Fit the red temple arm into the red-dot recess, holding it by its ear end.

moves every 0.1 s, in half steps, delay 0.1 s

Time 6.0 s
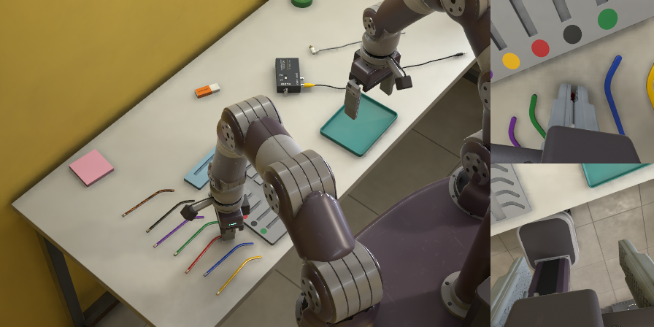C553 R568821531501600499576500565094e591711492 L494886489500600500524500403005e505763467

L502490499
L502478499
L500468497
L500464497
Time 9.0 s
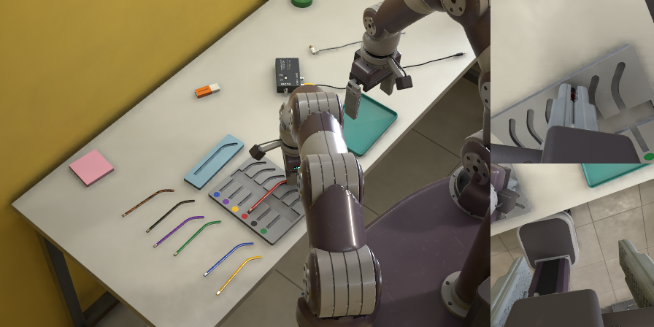C553 R568821531501600499576500565094e591711492 L530882523502600502510501401005e533771477

L500504497
L500504497
hold
L499500498
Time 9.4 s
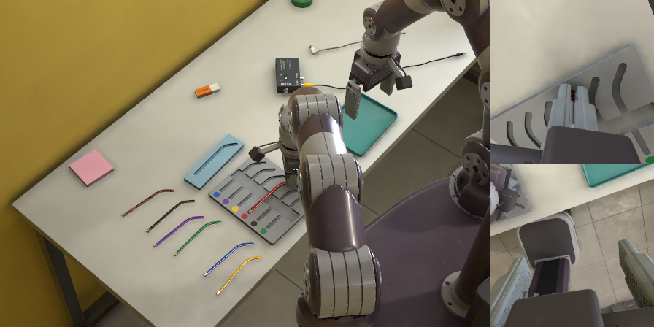C553 R568821531501600499576500565094e591711492 L530883523502600502510501401005e533772477

L499502498
L500502497
L500502497
L500502497
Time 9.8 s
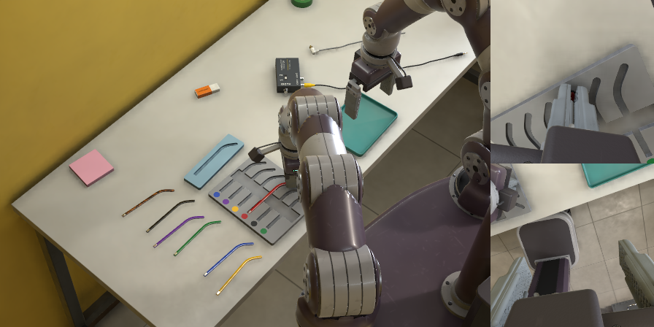C553 R568821531501600499576500565094e591711492 L530884523502600502510501401005e533773477

L500498497
hold
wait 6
L499496498500500500510
hold
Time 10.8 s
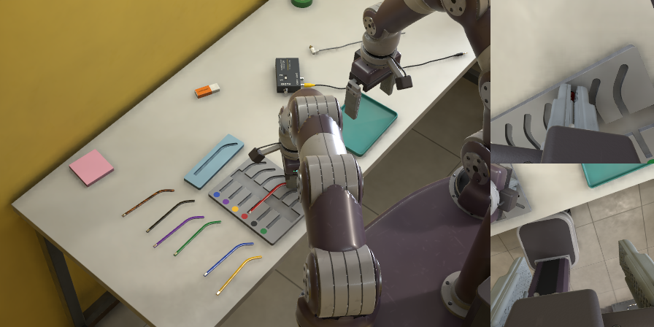C553 R568821531501600499576500565094e591711492 L530884523502600502510501401005e533773477

hold
hold
L500496497
L500488497
L500478497
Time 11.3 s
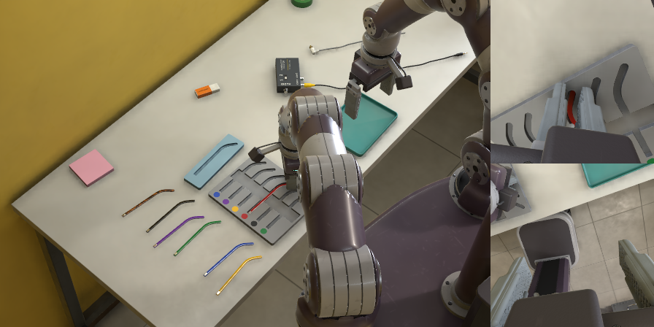C553 R568821531501600499576500565094e591711492 L530884523502600502510501401015e533773477

L500460497
L499444496500500500515
L500436497
L500438497
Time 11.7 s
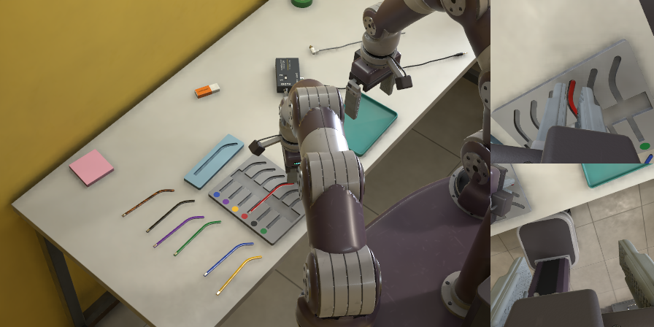C553 R568821531501600499576500565094e591711492 L530876523502600502510502401020e533765477

L500448497500500500500
L500462497
L500480497
hold
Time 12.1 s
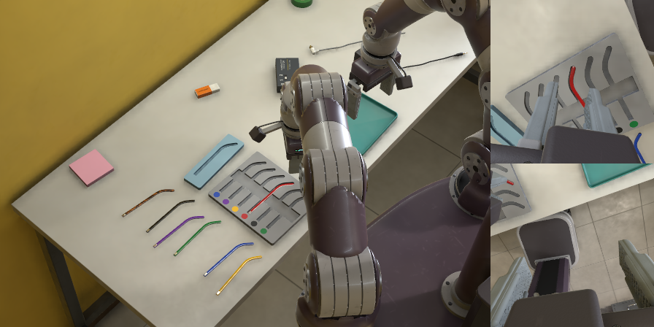C553 R568821531501600499576500565094e591711492 L530865523501600502510502401030e533756475

hold
hold
hold
hold
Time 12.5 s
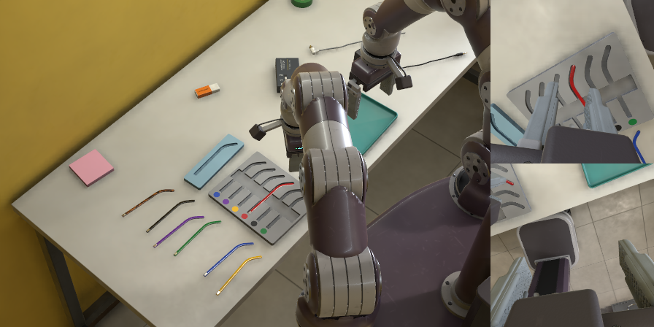C553 R568821531501600499576500565094e591711492 L530864523501600502510502401030e533755475

hold
hold
hold
hold
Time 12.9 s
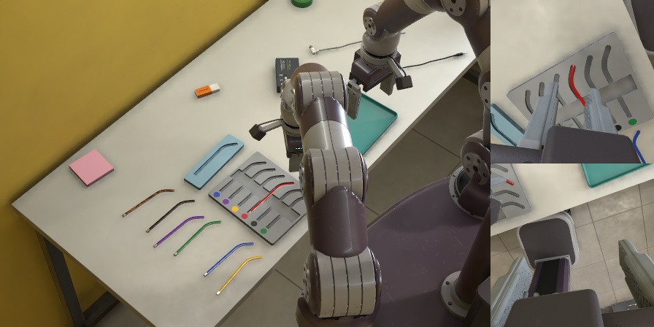C553 R568821531501600499576500565094e591711492 L530864523501600502510502401030e533755475

done
